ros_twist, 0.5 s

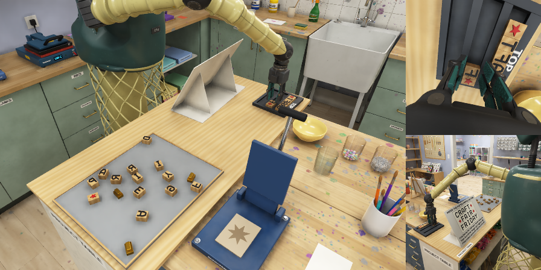R 793 178 55, 0 -1 -100, 100 -8 0, 38. Base. Camera 1212 -1014 770, -46 64 -62, 81 58 0

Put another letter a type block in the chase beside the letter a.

twist: {linear: {x: -0.012, y: -0.100, z: 0.059}, angular: {x: 0.00, y: -0.01, z: 0.07}}
gripper: {position: 0.046}
cmd_vel: {linear: {x: 0.000, y: 0.000}, angular: {z: 0.000}}
